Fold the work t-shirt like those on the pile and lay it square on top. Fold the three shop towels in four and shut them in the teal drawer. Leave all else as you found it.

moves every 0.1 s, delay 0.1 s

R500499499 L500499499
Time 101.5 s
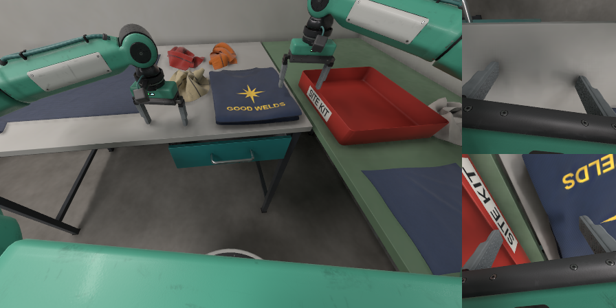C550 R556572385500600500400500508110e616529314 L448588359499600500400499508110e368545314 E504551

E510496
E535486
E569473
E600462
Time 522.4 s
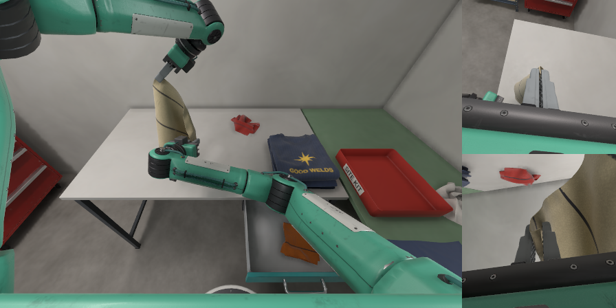C544 R466611385527537589404512524011e541607320 L441551388424565500500499600002e423500318 E500545

R508493491491487493500 L489507489501500492500
R508494492491487493500 L489508490501500492500
R507494492491487492500 L489508490501500492500
R507493492491488492500 L489508490501500492500
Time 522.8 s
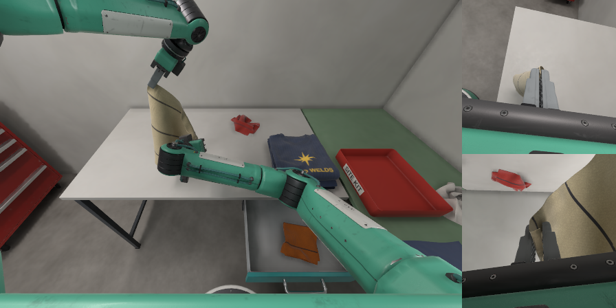C544 R469609381515547587403524503011e550605323 L435554385432573502500497600002e412500315 E500545

R507493492491488493495 L489508490502500492500
R507493492491487493495 L490508490502500493500e479503492
R506492491490487493500 L490508489501500492500e479503491
R506492491491487493500 L491508490501500492500
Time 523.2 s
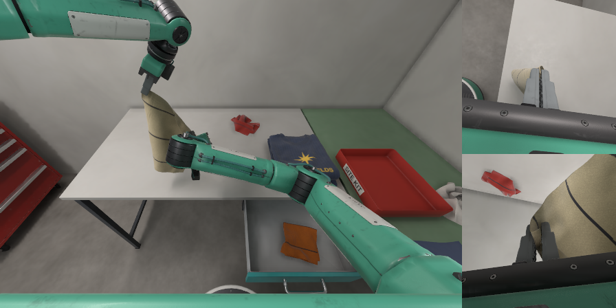C544 R471606378504557582408534481009e557603325 L430558381440580504500495600002e401501311 E500545

R506492492491487493500 L490509490501500492500
R506492492491487492500 L490509490501500492500
R505492492491488492500 L491509490501501492500
R505492492491487493500e508487506 L492509490501501493500
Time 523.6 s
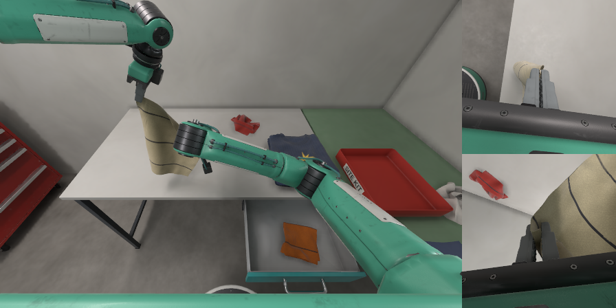C544 R473603375496568573418539459009e562599327 L426563377451587506500494600002e390503306 E500545

R505492492491487493500 L492509490501500493500
R506491492491487493500 L492509490501500492500
R505491491490487493500 L492510490501500492500
R504491491490487493500 L491510489501500492500
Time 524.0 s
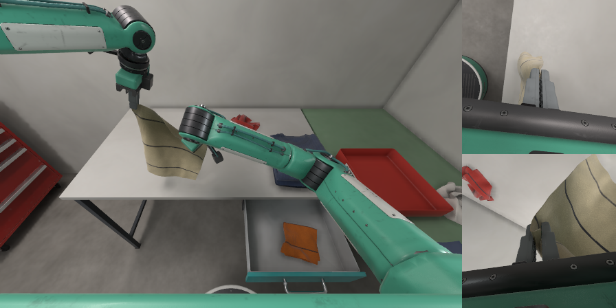C544 R475600372491578562432541439009e565593329 L422567373461592508501492600002e380507301 E500545

R503491492491488492500 L492510490501500492500
R504491492491487492500e503479507 L493510490502500492500
R504491492491487493500e507472508 L493511490502501492500
R504490492491487493500e507469508 L493511490501501492500
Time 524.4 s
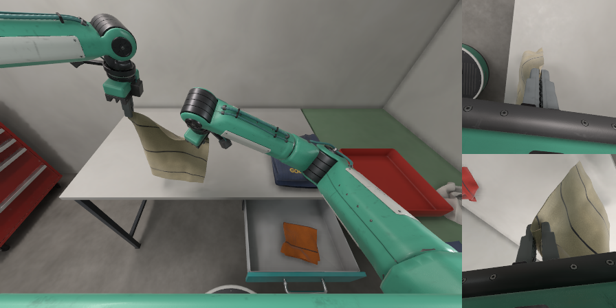C544 R476597369490587548450538422009e566587332 L418572369472596509500490600002e371512296 E500545

R503491491491487493500e505470507 L493511490501500493500
R503490492491487493500e501468507 L493512489501500493500
R503490492491488493500e501470505 L494511490501500492500
R502489492491488493500e500470504 L495511490501500492500
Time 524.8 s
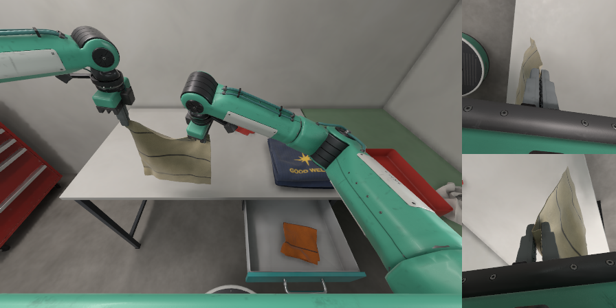C544 R477593366491594534471530409008e568574335 L414578365483598511500488599002e363518289 E500545

R502490492491488493500e498471503 L496510490501500493500
R502491493492489494500e498473502 L496510491501501494500
R501492494494491495500e496472502 L497507493501501495500
R501494494495493495500e496475501 L498507494501500495500e493510492
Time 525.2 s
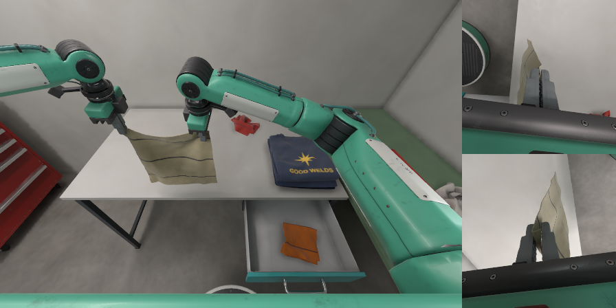C544 R478590363496598521490520403008e568562336 L412584362494599513499487599002e356524284 E500545

R501494495496494496500e496481500 L498505495501500496500
R501494497497495498500e496486500 L499503495501500497500
R501498497498497499500e497495500
hold
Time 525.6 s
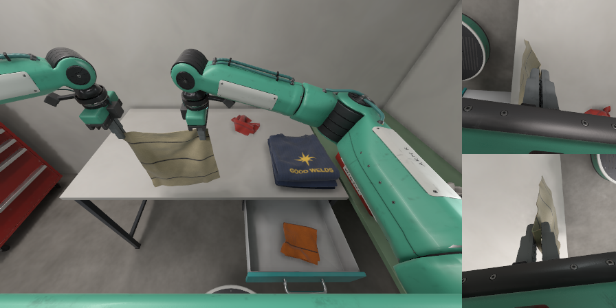C544 R478587362500599514500514401008e567552337 L411586360500599514499486599002e353527280 E500545

hold
R502499499
hold
hold
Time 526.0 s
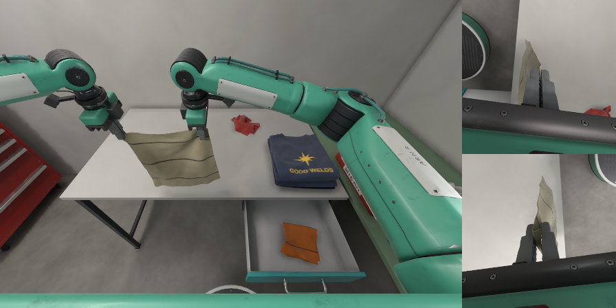C544 R478587361500599514501514401008e567552337 L411586360500599514499486599002e353527280 E500545

hold
hold
hold
L501499499
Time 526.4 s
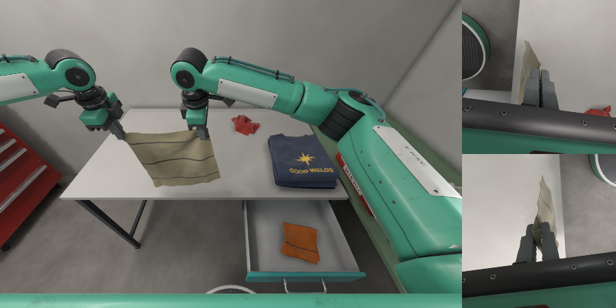C544 R478587361500599514501514401008e567552337 L411586360500599514499486599002e353527280 E500545

hold
hold
hold
hold
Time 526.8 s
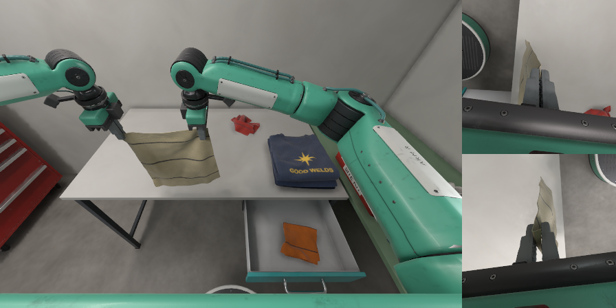C544 R478587361500599514501514401008e567552337 L411587360500599514499486599002e353527280 E500545

hold
hold
R501506500 L501505501501500500500
R501515501501501500500 L501512504502500500500
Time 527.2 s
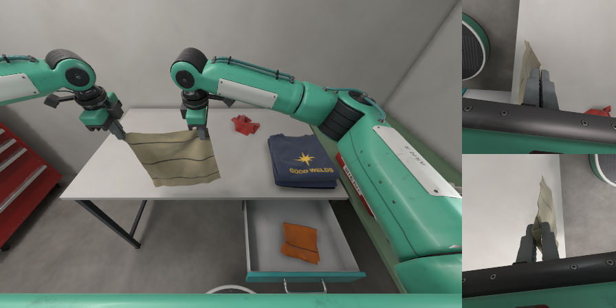C544 R478587362500599514501514401008e567552337 L411587360500599514499486599002e353527280 E500545

R501525504502501500500 L500520509503500501500
R501530508502500501500 L500524513503500501500
R502531511502500501500 L501524517503500500500
R502530514503500500500 L501522520503500500500
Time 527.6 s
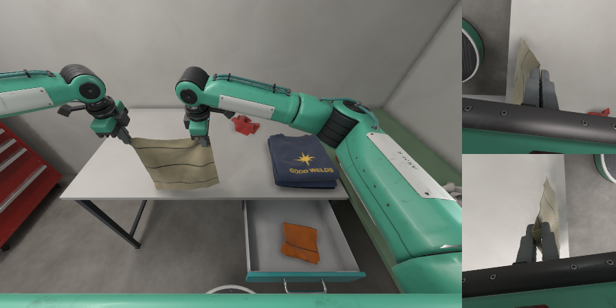C544 R478599364500599516500516401008e568558337 L411596365500598517499483598002e354530282 E500545

R501527518503500500500e498510500 L501521522503500500500e510503518
R500525523503500500500 L501520522
R501522525 L501520522502500500500
R501522526502500501500 L501521523503500500500
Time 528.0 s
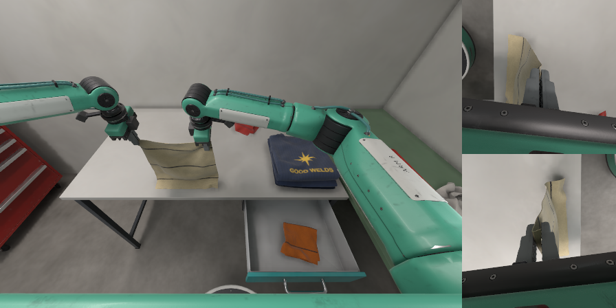C544 R478611373500598519500519402008e567562336 L410605375500598520499480598002e357531289 E500545

R501522525503500501500 L501521522
R501524524 L501521521502500500500
R501524524502500500500 L502521521502500500500e513508519
R500524524503500500500 L501522520503499500500e514507519
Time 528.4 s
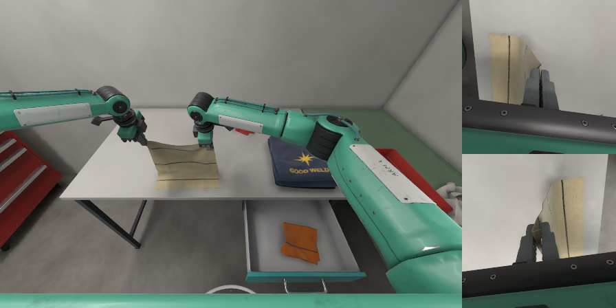C544 R478621384500598522500522402008e564567336 L410615384500597522499478597002e361535296 E500545

R500525523503500500500 L501522520503499500500
R501524523504500500500 L500522520504500500500
R501525522504500501500 L500522520505500500500
R501525521505500501500 L501522519505500500500
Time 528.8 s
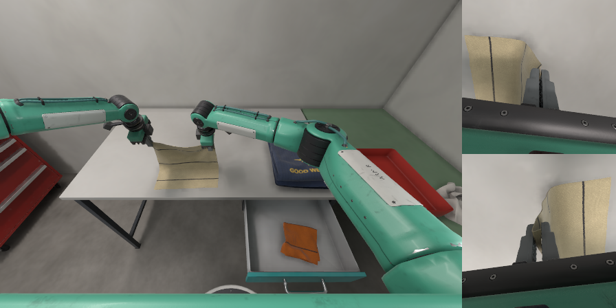C544 R478632395500597526501526403008e559572335 L410625394500596527499473596002e366539303 E500545

R501520517504500500500 L502518515504500500500
R501514511503500500500 L502512510503500500500
R501506505 L501506504
hold
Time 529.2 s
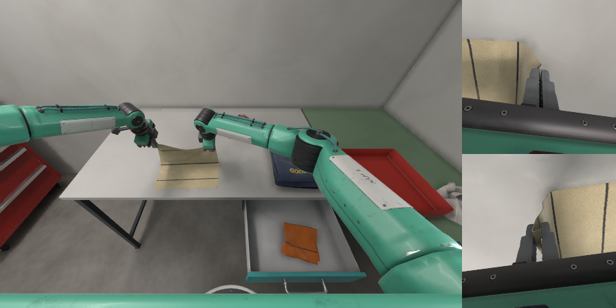C544 R478641402500595530501530405008e556577334 L410633400500595531499469595002e369544307 E500545

hold
R501499499
hold
hold
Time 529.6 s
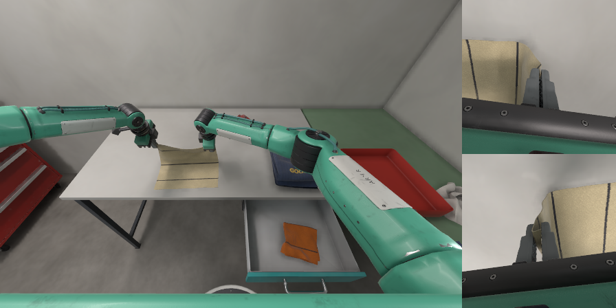C544 R478641402500595531501531405008e555577334 L410633400500595531499469595002e369544307 E500545

hold
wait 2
R502499499 L500498499
R504499499e499496501 L499498499
R505499498e501497501 L498498499
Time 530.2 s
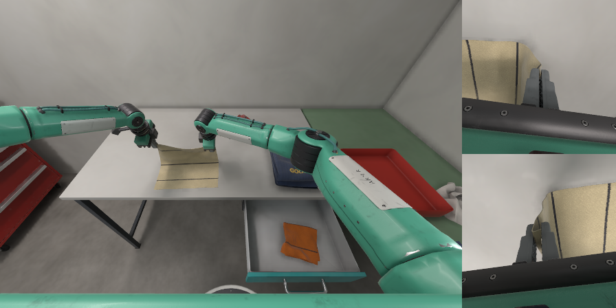C544 R478641402500595530501530405008e555577334 L410633400500595531499469595002e369544307 E500545

R505498499 L499499499
L500499499
hold
hold
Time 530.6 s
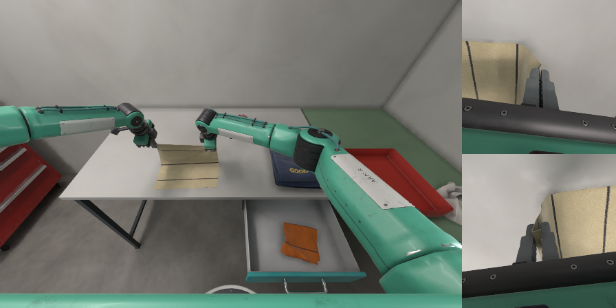C544 R479641402500595530501530405008e557576334 L409633400500595531499469595002e369544307 E500545

hold
hold
R502498498
hold
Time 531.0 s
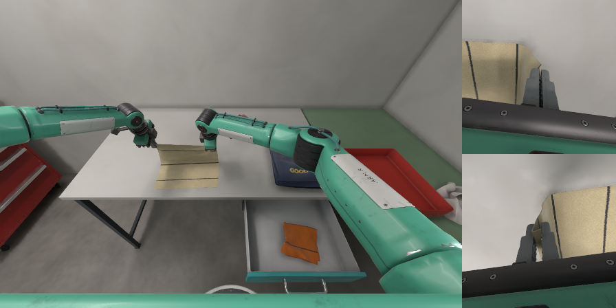C544 R479640402500595530501530405008e557576334 L409633400500595531499469595002e369544307 E500545

R502499499
R502499499
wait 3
R502499497503500500500 L501499496503500501500
R502500494505500500500 L501500492505500501500
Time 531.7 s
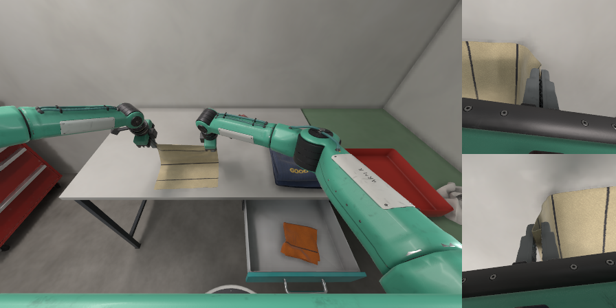C544 R479640402500595530501530405008e557576334 L409633400500595531499469595002e369544307 E500545

R502501491508499500500 L501501487508499500500e487508488
R502501489510499501500 L501503484510499500500e485510486
R502502489511499501500 L502504482511499500500e485507484
R503503488511499500500 L502505482512499501500
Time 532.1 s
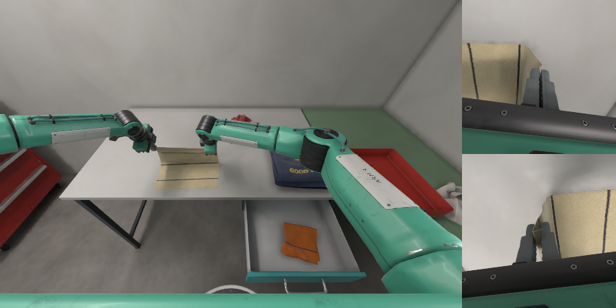C544 R480641399499591541501541409008e562577334 L410634396499591541498459591002e363546302 E500545

R503505488511500500500 L502506482512499501500
R502505488511500501500 L502506482511500500500
R503506487511500501500 L502507481511500500500
R503506487511499500500 L502508481511499500500
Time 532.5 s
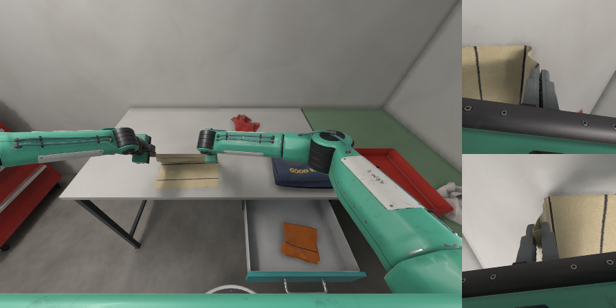C544 R480643394498583555502555417008e567578334 L410637389498583556498444583002e357549295 E500545

R503507486511499500500 L502509481511499500500
R503508487511499500500 L502511481511499501500
R503509486511500501500 L502513481512499501500
R503511485511500501500 L502515481512499500500
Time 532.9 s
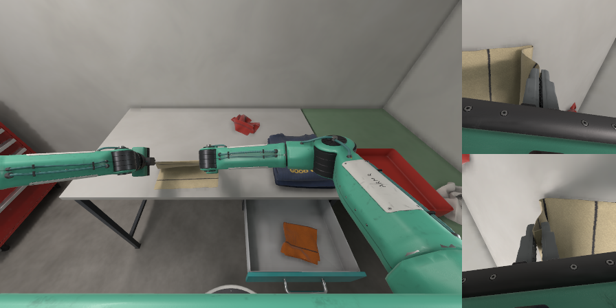C544 R481646389497573568503568427008e570582333 L411641381497573568498432573002e353557288 E500545

R502511485511500500500 L502516481511499500500
R502512485511499500500 L502518481511499501500e499519495
R503514485511499501500 L502520482511500501500
R503515486510500501500e497514495 L502521484510500501500
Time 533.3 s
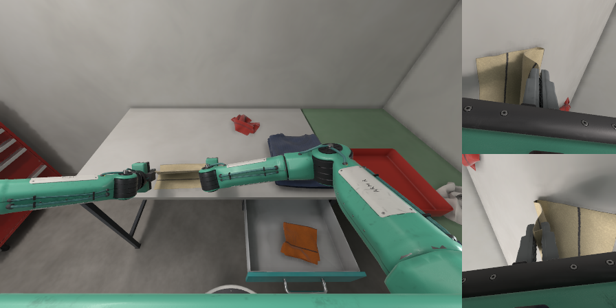C544 R481652383497561579503579439008e571588331 L412648373496561579497420561002e350566283 E500545

R502513489508500500500 L501518487508499501500
R501510492506500500500 L501513491506499500500
R502505495 L501506495503500500500
hold
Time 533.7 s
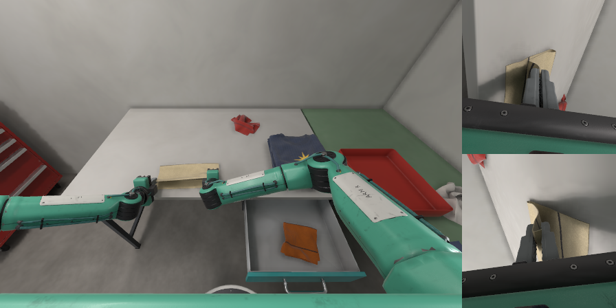C544 R482658379496551586503586449008e569594329 L413656368495550586497414550002e351574282 E500545

L500499499
hold
hold
hold
R501501496 L500502495502500500500
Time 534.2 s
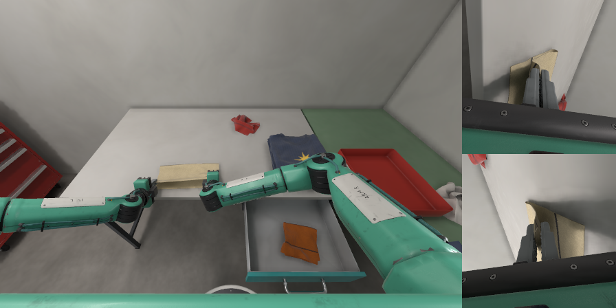C544 R482658378496550586502587450007e569594329 L412657368495550586498413550002e351574282 E500545

R501503494 L500506492503500500500
R501506492499500501500 L501509489504500500500
R501507493 L501510490504501501500
R502505495 L501507493
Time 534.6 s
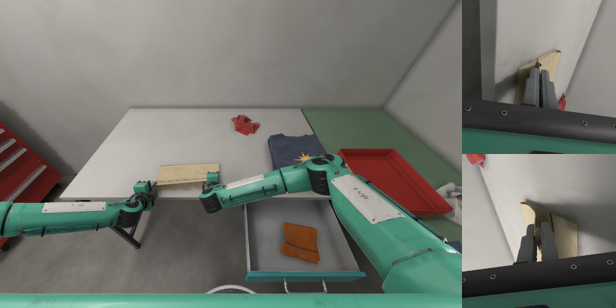C544 R482660376496551586502586449007e569595329 L412659365496547588497412547002e351577281 E500545

hold
hold
hold
hold
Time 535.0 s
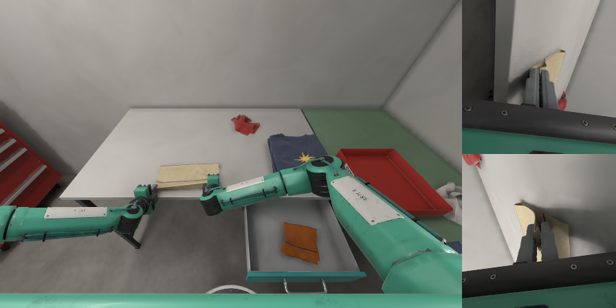C544 R482661375496551586502586449007e569596328 L413661364496545589499411545002e351578281 E500545

hold
R502496502499500499512 L501496500500499499512
R502494503 L501493500
R502494498 L501494497
R501497492 L501497492
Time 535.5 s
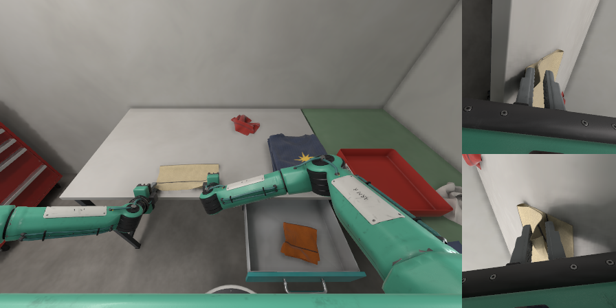C544 R482660376496552586503586448019e570595329 L412660364496545589497411545014e351578281 E500545

R501498487 L502498487
R501498483e498501500 L502498483
R501497479500501500503e499501500 L502496479
R502494475500501500506e500502499 L501494475500500500506
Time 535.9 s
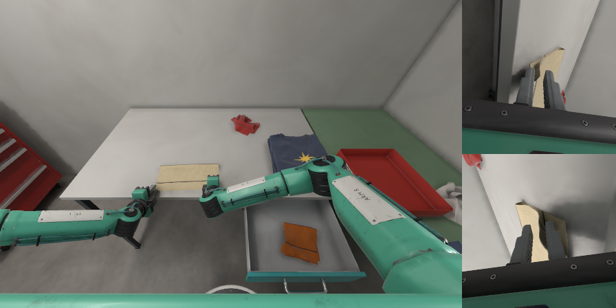C544 R482660371496552585503586448019e570596329 L413660359496546589497411545014e350578278 E500545

R502487471500500500500e502499500 L502487472
R502481473 L502480473
R502485483 L502485483
R501494493 L501494494
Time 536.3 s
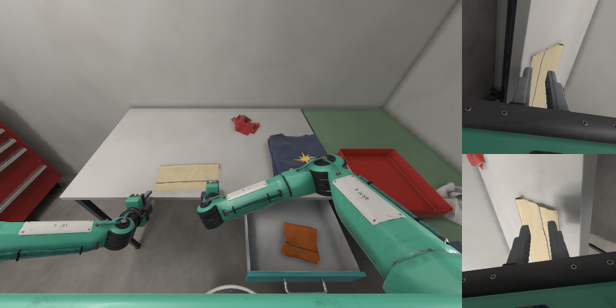C544 R483655360496552585502586448025e571595329 L413655348496546589497411546020e346575271 E500545

L501499500
L501499500
hold
hold
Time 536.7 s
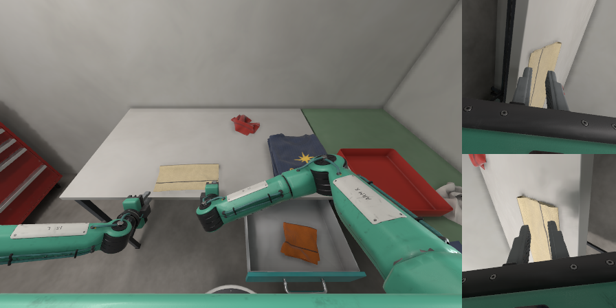C544 R483654359497552585502585448025e571595329 L413654347496546589497411546020e346575270 E500545

R501499499
hold
hold
R500499500
hold
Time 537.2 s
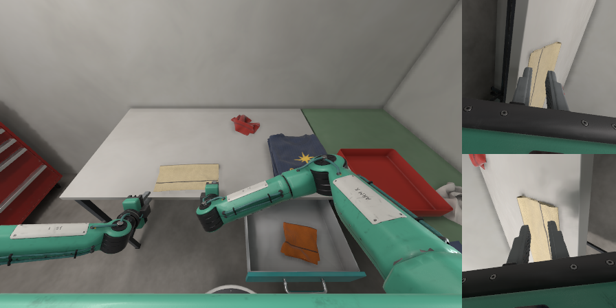C544 R483654359497552585502586448025e571595329 L413654347496546589497411546020e346575270 E500545

hold
hold
R499495499499502502500
R498490500497505504503
R496486501496508505500
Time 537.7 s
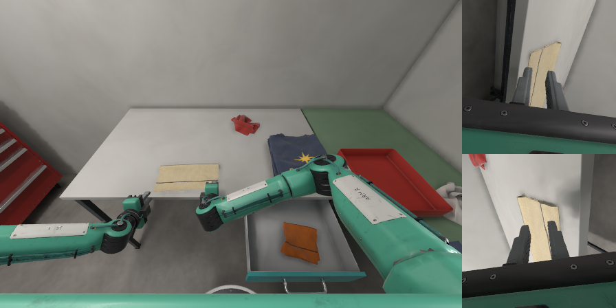C544 R482653359497552585501585448025e570595329 L413654347496546589497411546020e346575270 E500545

R494483502495510506503
R492481503493513508500
R491480504492514509500
R490481504493514510500e485501500
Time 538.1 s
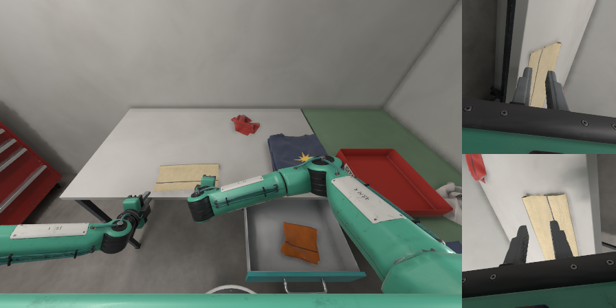C544 R479646360504559581485580442031e567596329 L413654347496546589497411546020e346575270 E500545

R490483504493514509505
R490485505492515509500
R490488505492515510503
R490491505493514510500
